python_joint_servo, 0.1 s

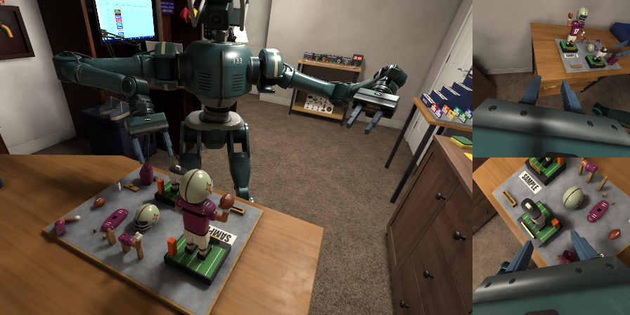R joints 93 71 -94 128 -110 58 36, 455 -220 927, 51 27 -82, 46 -89 0, 74. L joints 52 68 -26 89 -69 72 -39, 534 347 1062, 51 -67 -54, -79 -61 -1, 40. Torso joints 327. Base. Camera 1091 -107 1306, -84 17 -51, 15 99 7
right.servo_j([1.618, 1.244, -1.643, 2.238, -1.914, 1.016, 0.622])
right.gripper.move(0.074)
left.servo_j([0.913, 1.185, -0.452, 1.561, -1.203, 1.264, -0.684])
left.gripper.move(0.040)
torso.move(0.327)
base.move(0.000, 0.000, 0.000)

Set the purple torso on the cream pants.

right.servo_j([1.612, 1.310, -1.639, 2.201, -1.754, 0.968, 0.311])
left.servo_j([0.913, 1.185, -0.452, 1.560, -1.204, 1.264, -0.684])
